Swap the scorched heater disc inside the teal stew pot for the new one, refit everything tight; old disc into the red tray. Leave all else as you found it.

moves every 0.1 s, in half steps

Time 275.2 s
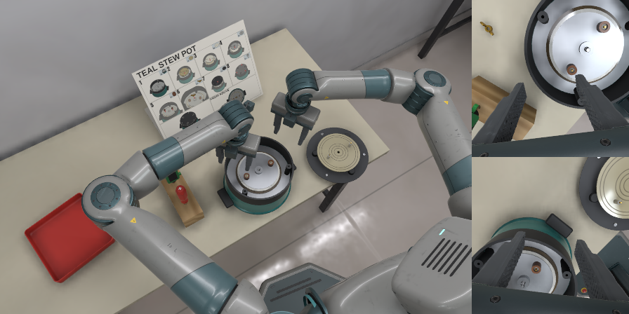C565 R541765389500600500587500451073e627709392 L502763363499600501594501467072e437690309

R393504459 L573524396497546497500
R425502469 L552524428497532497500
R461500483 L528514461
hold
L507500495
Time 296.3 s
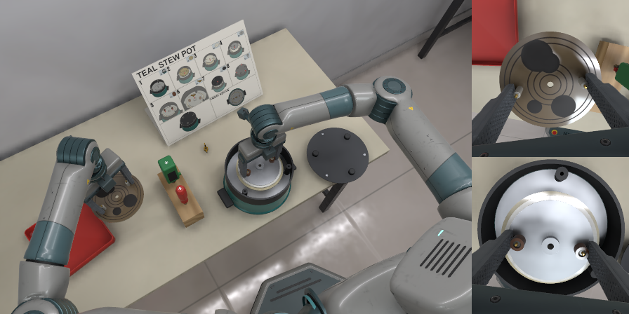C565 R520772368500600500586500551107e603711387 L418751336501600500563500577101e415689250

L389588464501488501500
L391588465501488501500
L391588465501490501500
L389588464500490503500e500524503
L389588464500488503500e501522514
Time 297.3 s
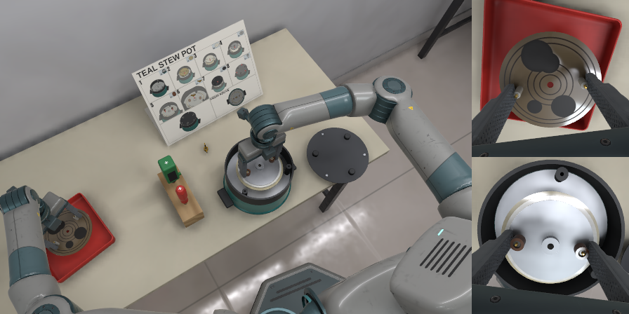C565 R520772368500600500586500551107e603710387 L370790320501600500550500587101e415701250

hold
hold
hold
hold
hold
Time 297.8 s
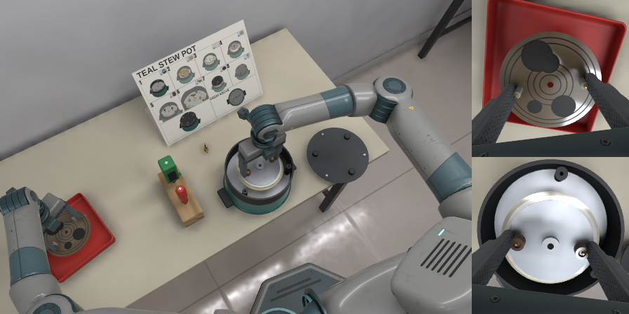C565 R520772368500600500586500551107e603710387 L369790320500600500550500587101e416702251

hold
L507494501
hold
L507494501
hold
hold
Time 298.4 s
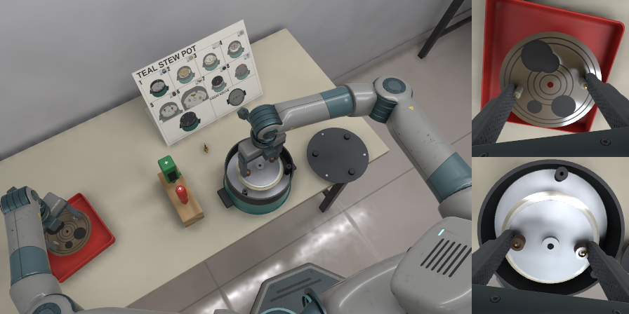C565 R520772368500600500586500551107e603710387 L370790321500600500550500587101e416702251

hold
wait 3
R501494501 L497520492501498501500
R500496503 L491544486
R500496503 L491562486
L495564493
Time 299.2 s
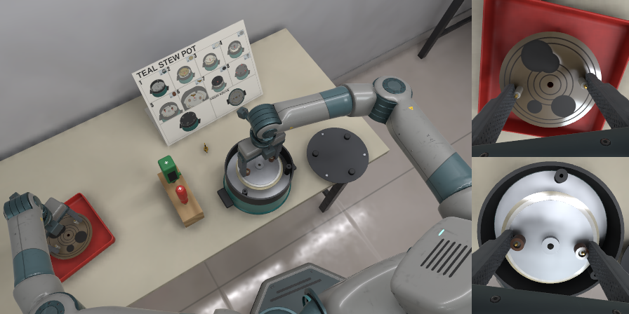C565 R520773368500600500586500551107e603710387 L368798319500600500549500587101e416704252

R503502500 L500552497
R503510500 L503536497
R504514498 L503518497
R504516498 L504506498
R503516497
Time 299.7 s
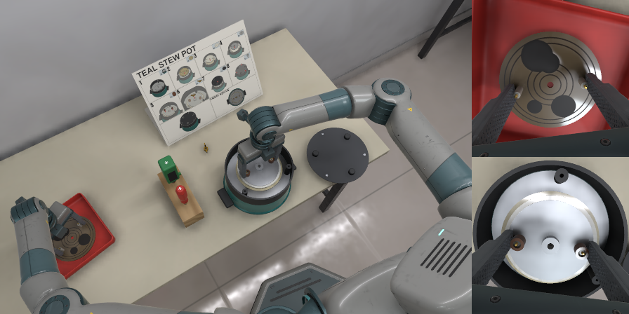C565 R520775368500600500586500551107e603712387 L368805319500600500549500587101e416708254

R501518499
R501518499
R501518499
R504518498
R504518498
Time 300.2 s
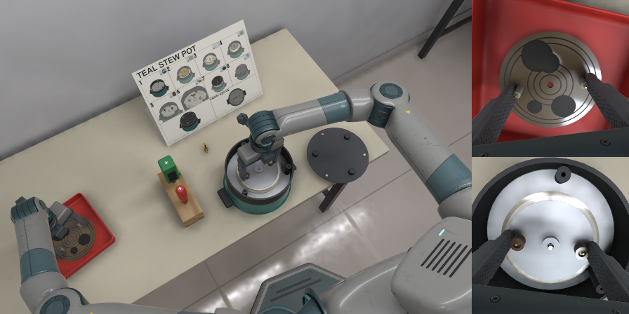C565 R520781368500600500586500551107e603715386 L368805319500600500549500587101e417708254

hold
hold
R501498499
hold
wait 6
R503486497500500500521 L501486499500500500517
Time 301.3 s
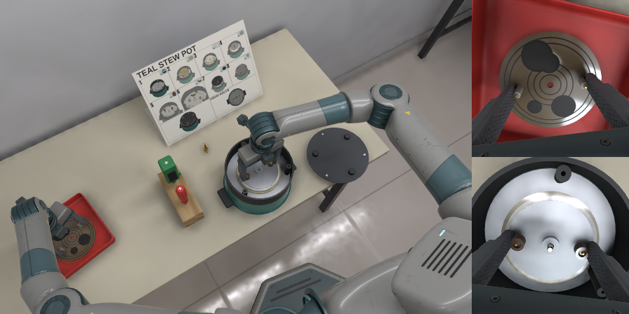C565 R520782368500600500586500551108e603716386 L368805319500600500549500587101e417708254

R503472497 L501472499
R503452497 L501440499
R504438498 L510412501500502500460
R503430500 L538400524501508501460
R508426500500496500460 L569404547500514500460e497460500
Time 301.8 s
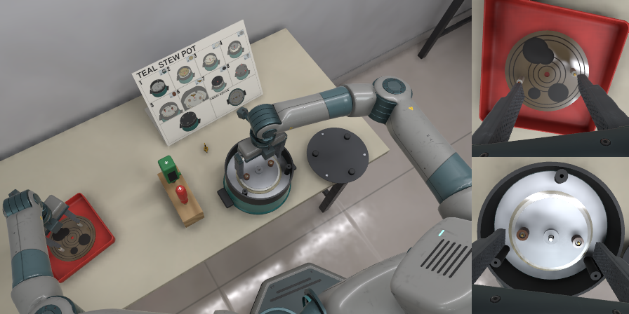C565 R520771368500600500586500551128e603711387 L371791321499600501551500586063e416703250

R541434502499476499460 L591410564500518500462
R579442505497452497460 L598412571499520499500
R615462508496432496460 L601412571500520500500
R632480507494420495468 L602412572500520500500
R639492505494416492500 L601412571500520500500
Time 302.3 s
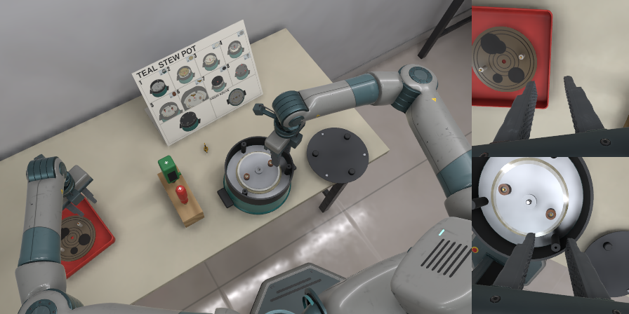C565 R539762370503600498558500581045e617704391 L392773337499600501563500577040e415696253

R639500505494414492500 L599412572499520499500
R635518507495416490500 L599414572499520499500
R631540508498420490500 L599414572499520499500e514466570
R625560509498424490500 L601414571500522500500
R621570507500428492500 L601414571500522500500
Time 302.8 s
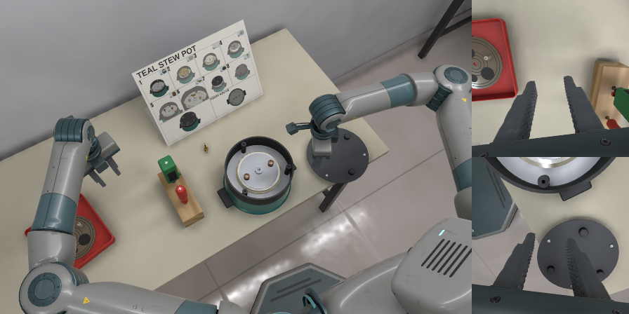C565 R566769372509600500502499600045e640706392 L412755353499600500574500567040e417690266

R618572508500428492500 L604420573500522500500
R616574509501428493500 L607432576500522500500
R615574511501428493500 L613456581500522497500
R615574511503428494500 L616484584500524497500
R614574509504428493500 L611522580500522500500e542504596
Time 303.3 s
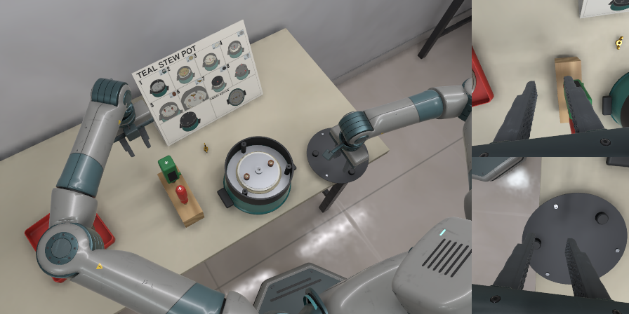C565 R591786375512599508450499587045e663712387 L435745371500600500585500553040e423685284

R605574507504432493500 L605556575500522500500e544520592
R575570504503452494500 L595582568500520500500e543534583
R541562502 L588594564501518499500e545546582
R516540501 L585600564503518500500e547548579
R504520498 L583604563503518500500
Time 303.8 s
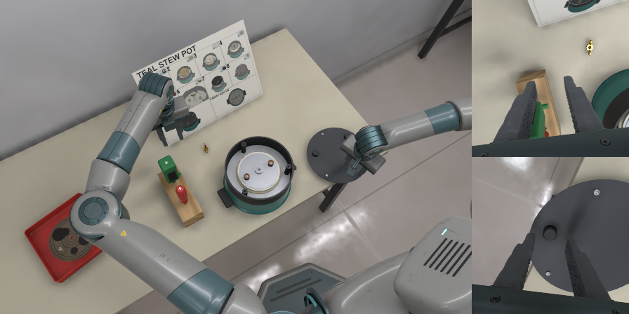C565 R603799376512598512429500571045e677716381 L455763386500600500591500541040e432691302

L585604561501518501500
L585602561503518500500
L585600561503518500500
L580596557503516500500
L557568539
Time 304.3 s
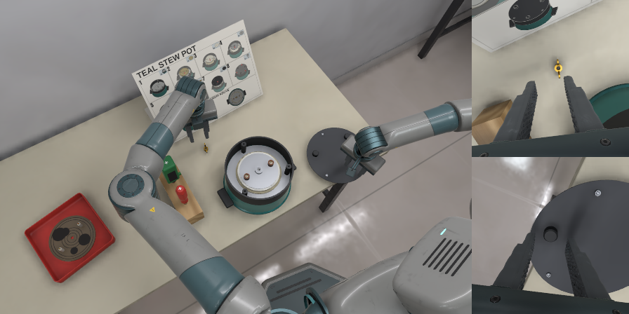C565 R603799376512598512429500571045e677717381 L472785399500600500596500529040e445703317

L529534519501506501500
hold
hold
hold
hold
hold
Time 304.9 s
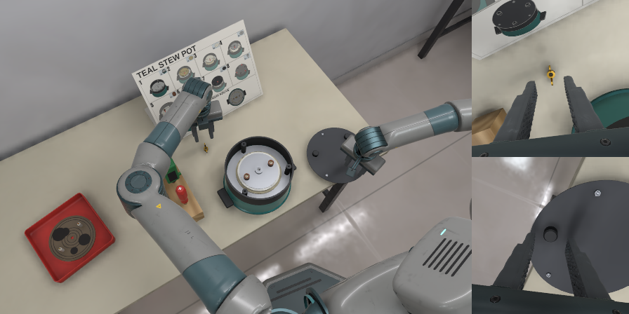C565 R603799376512598512429500571045e677717381 L474788401499600501596501527040e449705320

hold
R500498500 L497498497
hold
hold
R501500499
hold
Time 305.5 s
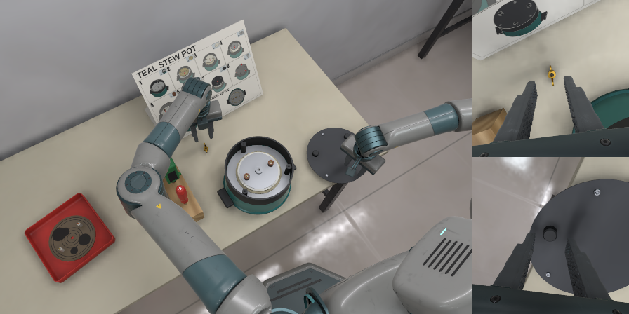C565 R603799376512598512429500571045e677717381 L474788401499600501596501527040e449705320

L500498497
hold
L501510496499500499490
L501530493
L502550491
L502558491500502500500
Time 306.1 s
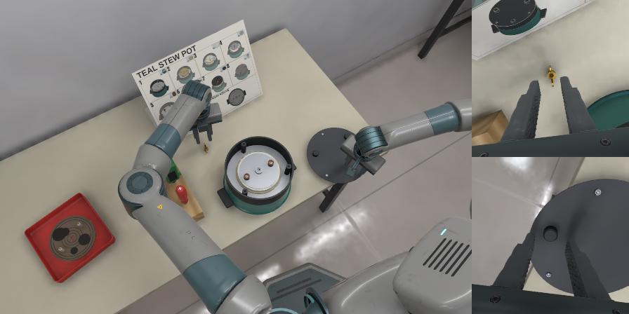C565 R603799376512598512429500571045e677717381 L474791400500600500596500527030e449708320

L502558491
L501556493
L501548496
L500538497
L501524499
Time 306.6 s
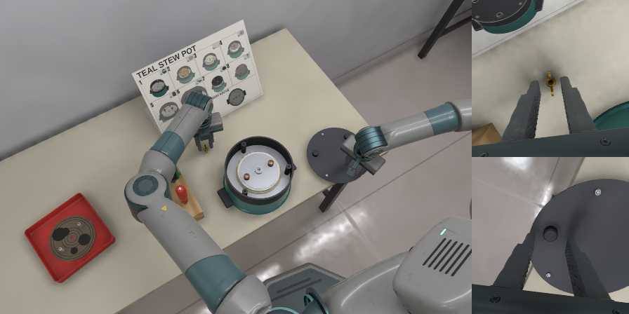C565 R603799376512598512429500571045e677717381 L475804400500600500597500526030e451714320

hold
L500504497
hold
L500498497500500500470
hold
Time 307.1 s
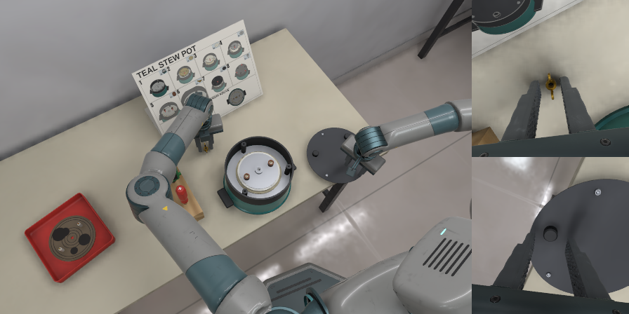C565 R603799376512598512429500571045e677717381 L474805400500600500597500526016e451715320

hold
hold
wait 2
L500470497
L503438497
L515406487501496499500
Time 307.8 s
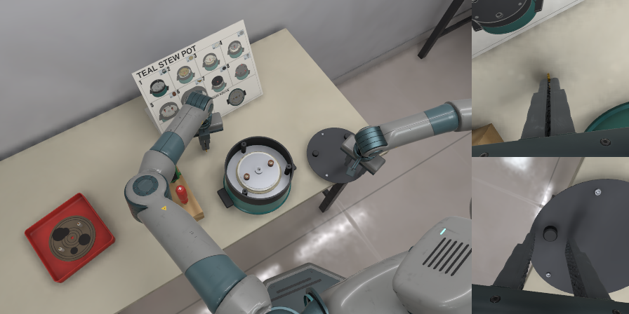C565 R603799376512598512429500571045e677717381 L475803400500600500597500526003e450713320

L530390476500492497500
L541382467499490499500
L547378464499488499500
L549378464497488500500
L549380464499488499500
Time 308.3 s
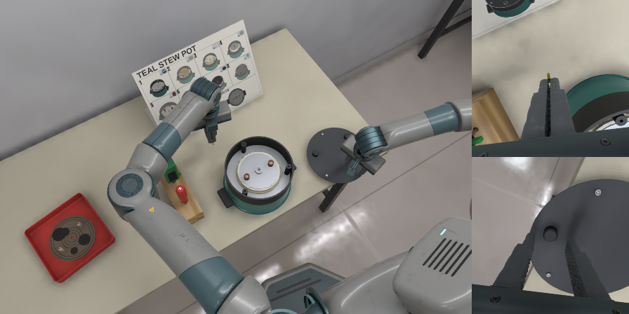C565 R603799376512598512429500571045e677717381 L483777394500600501594500533003e445700317

Re497502500 L555390458499486499500e497440500
Re497494503 L563406452499484499500
L581438438497480500500
L595468429499476499500
L604490422499474499500
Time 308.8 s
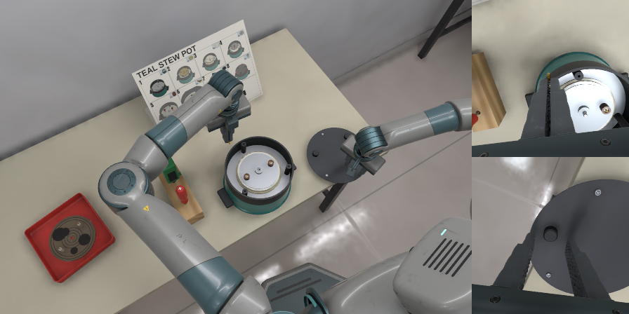C565 R603799376512598512429500571045e677716381 L498760383500600500589500545003e444690317

L607498422499474499500
L604514425499474499500
L596530431499476499500
L569550449499484499500
L538560470
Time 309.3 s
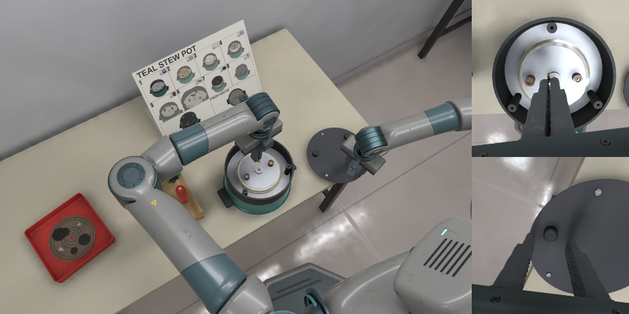C565 R603799376512598512429500571045e677716381 L518764369500600500580500560003e448693321

L514548485e504524504
L503524494e500510500
hold
hold
hold
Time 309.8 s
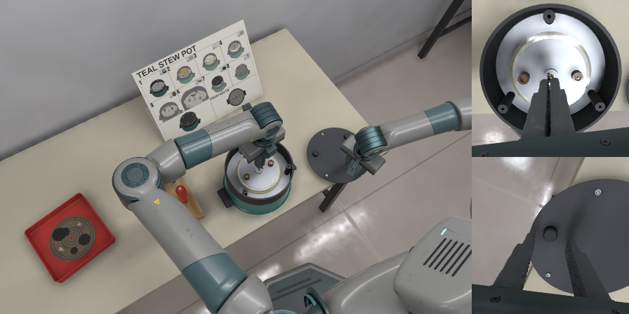C565 R603799376512598512429500571045e677716381 L520770368500600500579500561003e449696321

hold
L501514499
L501526499501500501500
L500530497
L500524497
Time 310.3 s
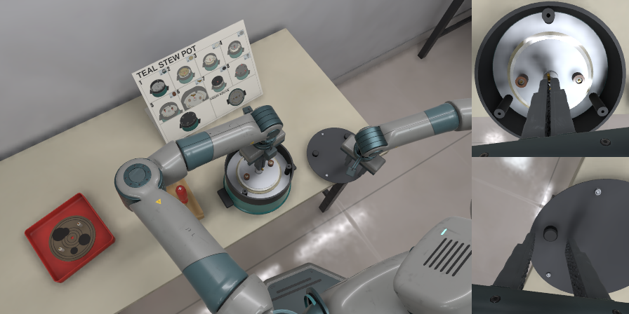C565 R603799376512598512429500571045e677716381 L520774368500600500579500561003e449698322

L500520497
L500516497
L500512497
L499504499500504500500
L500502497500534500500
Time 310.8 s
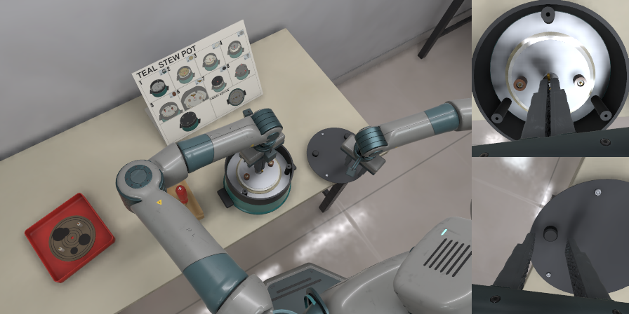C565 R603799376512598512429500571045e677716381 L520777368500600500580500559003e449700322

L500502497500566500500
L499502499500590500500
L499502499500600500500
L499502499500602500500
L499502499500604500500
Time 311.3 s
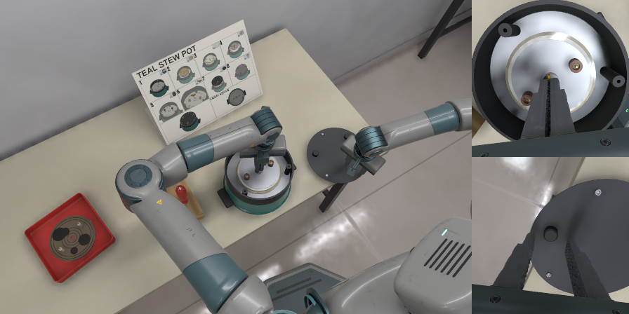C565 R603799376512598512429500571045e677716381 L520777368500600500600500497003e449699322

L499502499500604500500
L499502499500598500500
L499502499500570500500
hold
hold
